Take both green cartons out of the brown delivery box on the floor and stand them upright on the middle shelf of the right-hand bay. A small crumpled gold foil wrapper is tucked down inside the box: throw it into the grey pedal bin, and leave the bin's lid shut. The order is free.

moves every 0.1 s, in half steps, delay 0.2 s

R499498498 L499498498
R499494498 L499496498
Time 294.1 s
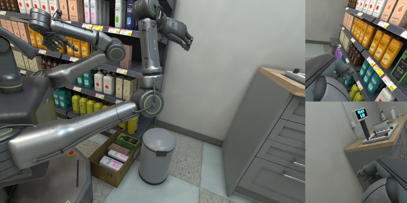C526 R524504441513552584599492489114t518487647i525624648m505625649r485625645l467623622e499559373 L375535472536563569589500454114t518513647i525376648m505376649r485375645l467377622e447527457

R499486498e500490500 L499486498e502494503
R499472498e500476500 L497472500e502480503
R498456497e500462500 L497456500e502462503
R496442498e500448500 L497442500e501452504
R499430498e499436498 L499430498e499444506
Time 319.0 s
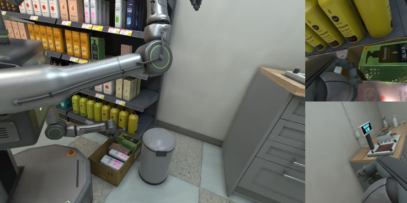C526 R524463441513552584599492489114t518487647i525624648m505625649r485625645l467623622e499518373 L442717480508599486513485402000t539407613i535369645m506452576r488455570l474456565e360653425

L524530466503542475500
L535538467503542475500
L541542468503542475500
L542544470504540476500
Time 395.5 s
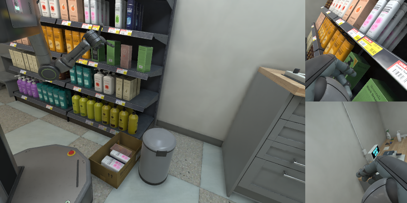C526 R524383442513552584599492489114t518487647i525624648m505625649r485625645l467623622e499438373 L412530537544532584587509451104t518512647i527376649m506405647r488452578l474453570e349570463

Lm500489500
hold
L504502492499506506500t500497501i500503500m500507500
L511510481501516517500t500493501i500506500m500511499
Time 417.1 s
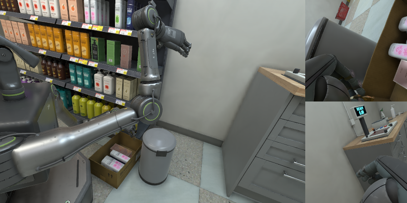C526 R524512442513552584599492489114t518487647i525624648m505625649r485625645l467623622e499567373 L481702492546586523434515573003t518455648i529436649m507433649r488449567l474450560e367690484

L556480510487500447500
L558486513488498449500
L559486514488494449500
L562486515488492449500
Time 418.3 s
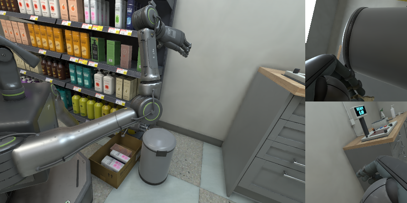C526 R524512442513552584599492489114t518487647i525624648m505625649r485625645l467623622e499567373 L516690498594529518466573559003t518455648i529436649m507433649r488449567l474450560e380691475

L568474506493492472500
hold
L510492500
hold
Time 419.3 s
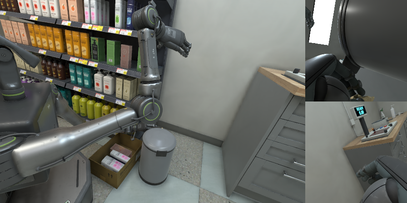C526 R524512441513552584599492489114t518487647i525624648m505625649r485625645l467623622e499567373 L528685500597513522477581554003t518455648i529436649m507433649r488449567l474450560e394686474

L505474474
L502458480
L503444478t500492498
L504436469
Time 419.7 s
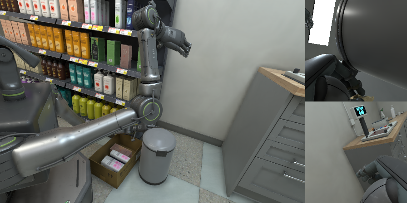C526 R524512442513552584599492490114t518487647i525624648m505625649r485625645l467623622e499567373 L529684496597513521477581554002t518456648i529437649m507434648r488449567l474450560e394687472

L504432459
L503432452
L501430446502500499500
L497434441502502499500
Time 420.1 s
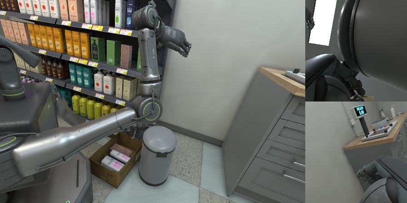C526 R524512442513552584599492489114t518487647i525624648m505625649r485625645l467623622e499567373 L529674492597513520478582553002t518455648i529437649m506434648r488449567l474450560e393689470

L496438437503508500500
L496446432503510500500
L493452429503514500500t500495498m501502499l500500501
R499498498 L492460425502516499500t500494498
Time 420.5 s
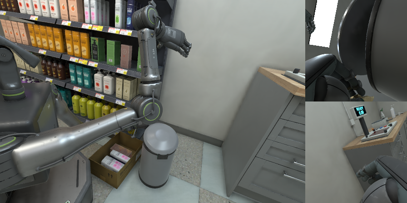C526 R524512441513552584599492489114t518487647i525624648m505625649r485625645l467623622e499567372 L529664482598513518479581554002t518455648i529436649m507433649r488449567l474450560e393690465

L492464425502518499500i498505498
L493472439502514499500t500493498
R498498497 L496482462i499504499l501500500
hold
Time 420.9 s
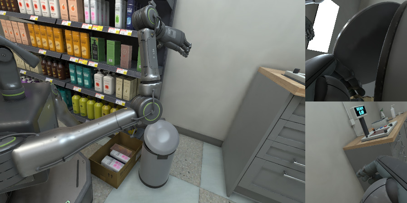C526 R524512441513552584599492490114t518487647i525624648m505625649r485625645l467623622e499567373 L528658470599513510484581556002t518455648i528437649m508433649r488449567l474450561e394691460

L499496496500502500500
hold
R499498498
Lt501495499i499503499
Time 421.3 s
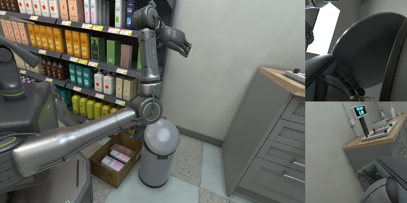C526 R524512441513552584599492489114t518487647i525624648m505625649r485625645l467623622e499567373 L528657467599512507486581557002t517455648i528437649m508433649r488449567l474450561e395691459

Lt500499500i500501500m500501500
Lt500501500i500499500m500499500
hold
Li500499500m500499500
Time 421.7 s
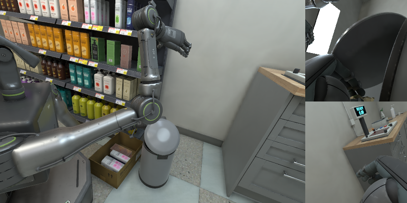C526 R524512441513552584599492489114t518487647i525624648m505625649r485625645l467623622e499567373 L528657467599512507486581557004t517456648i528437649m508433649r488449567l474450561e395691459

Lt500501500i500499500m500498500
Lt500503500i500496500m500495500
Lt500508500i500491500m500491500r500502503l500501502
Lt501509500i500488500m500487500r500501504l500501504
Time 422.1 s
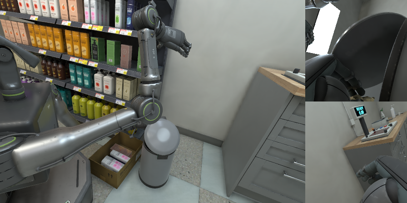C526 R524512441513552584599492489114t518487647i525624648m505625649r485625645l467623622e499567373 L528657467599512507486581557007t517458648i528435649m508431649r488449567l474450561e395691459

Lt501508500i500489500m499486500r500501504l500501504
Lm499489500r500502508l501502506
Lm499493500
Lr500501505l501501504
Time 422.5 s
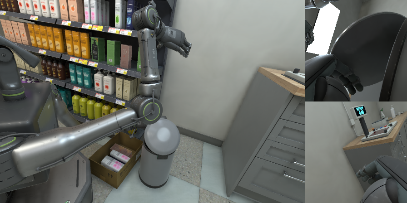C526 R524512441513552584599492489114t518487647i525624648m505625649r485625645l467623622e499567373 L528657467599512507486581557030t518467648i528422649m507417648r488451572l474452565e395691459

Lm500499500
Lm500501501l500500502
Lm501502501
Lm501503501
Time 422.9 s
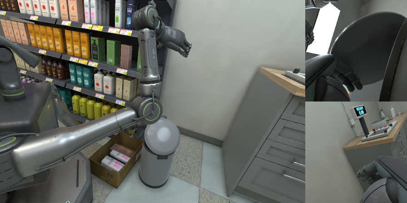C526 R524512441513552584599492489114t518487647i525624648m505625649r485625645l467623622e499567373 L528657467599512507486581557034t518468648i528421649m507413648r488452578l475453570e395691459

Lm501503500
Lm500503500
hold
Lm500501500
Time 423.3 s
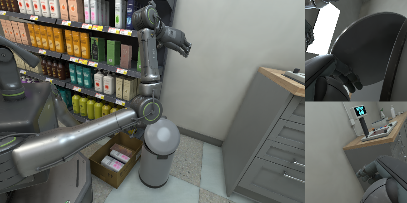C526 R524512441513552584599492489114t518487647i525624648m505625649r485625645l467623622e499567373 L528657467599512507486581557032t518469648i528421649m508417649r488452578l474453571e395691459

Lm500501500
hold
L500506513500496500500
L502518532500488500500
L501530550500484500500m500499500
L500538558500480500500
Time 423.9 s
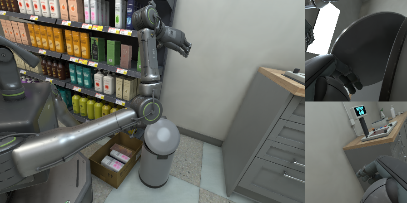C526 R524512441513552584599492489114t518487647i525624648m505625649r485625645l467623622e499567373 L528658469599512509485581557031t518469648i528421649m508420649r488452578l474453571e394691460

L502546554500482500500
L504554545500486500500
L505556536500490500500
L504554535
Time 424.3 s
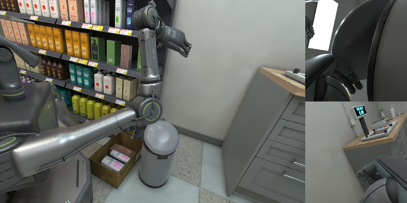C526 R524512441513552584599492489114t518487647i525624648m505625649r485625645l467623622e499567373 L529665478598512518480581555031t518469648i528421649m508419649r488452578l474453571e393691462

L501546537500496500500
L500540543m499499499
L498538542
L497540538
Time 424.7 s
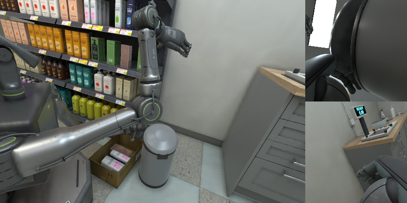C526 R524512441513552584599492489114t518487647i525624648m505625649r485625645l467623622e499567373 L529674485597512521478581554031t518469648i528421649m507419649r488452578l474453571e392691464

L495542529
L496540524m500499501
L497540515
L499538508m501500501
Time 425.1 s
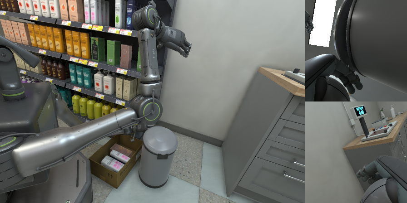C526 R524512441513552584599492489114t518487647i525624648m505625649r485625645l467623622e499567373 L528681490597512521478581554031t518469648i528421649m507419648r488452578l474453571e393689468

L496536508
L488530514t500501500i500499500m501499500
L470516521t500504500i500496500m500495500
L446498525t500507500i500492500m500490500
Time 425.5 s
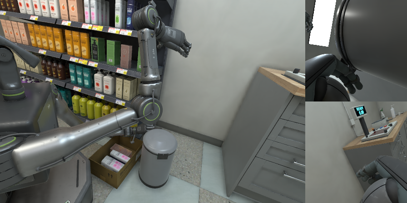C526 R524512441513552584599492489114t518487647i525624648m505625649r485625645l467623622e499567373 L528687492597512521478581554031t518469648i528420649m508419649r488452578l474453571e393689469

L424482523500498500500t500510500i500490500m500490500
L408470519500498500500t500511500i500489500m500491500
L400464512t500511500i500489500m500491500
L398462509500498500500t500510500i500490500m500491500
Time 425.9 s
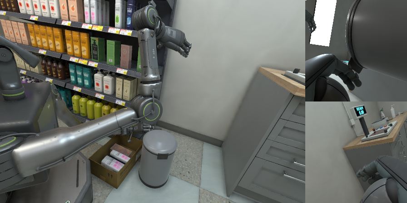C526 R524512441513552584599492490114t518487647i525624648m505625649r485625645l467623622e499567373 L517686496597513522477581554053t518479648i528409649m508407649r488452578l474453571e383692471

L417468504i500494500m500495500
L448480502
hold
hold
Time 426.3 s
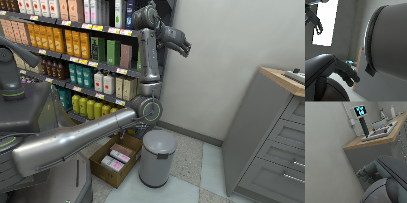C526 R524512441513552584599492489114t518487647i525624648m505625649r485625645l467623622e499567373 L503681497597513522477581554071t518489648i528400649m508399649r488452578l474453571e368695471

hold
hold
L500496500
hold
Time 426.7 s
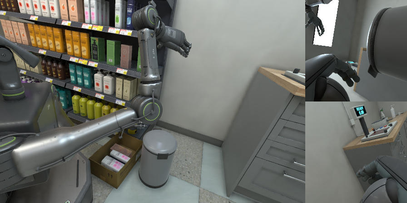C526 R524512441513552584599492489114t518487647i525624648m505625649r485625645l467623622e499567373 L503681497597513522477581554072t518489648i528400649m508399649r488452578l474453571e368695471

hold
hold
hold
hold
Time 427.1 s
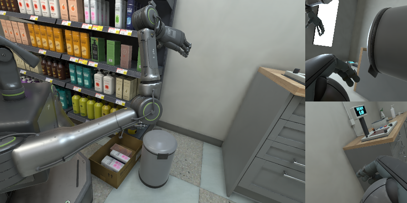C526 R524512442513552584599492489114t518487647i525624648m505625649r485625645l467623622e499567373 L503681497597513522477581554072t518489648i528400649m508399649r488452578l474453571e368695471

done
